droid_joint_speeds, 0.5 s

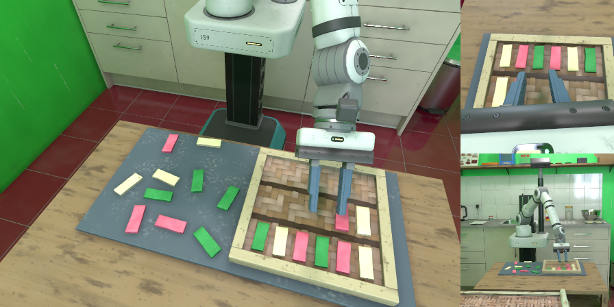R joints -37 49 96 69 -19 -49, 672 370 847, 69 13 -71, 19 -98 0, 33. Torso joints 485. Camera 955 308 1242, -64 -23 -73, -31 95 -2

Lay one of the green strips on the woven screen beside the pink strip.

[0.32, -0.05, 0.10, -2.09, 0.22, 1.52, 0.70, 0.000]
